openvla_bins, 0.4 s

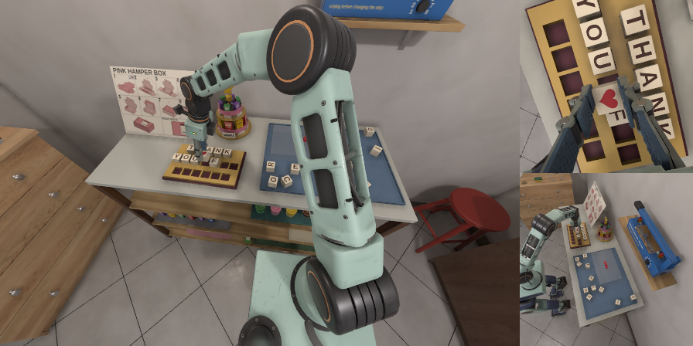R -237 -83 705, -23 54 81, 17 -80 58, 33. Base. Camera 1431, 0 -59 -81

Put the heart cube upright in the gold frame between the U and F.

124 130 130 128 126 126 50 128 128 128
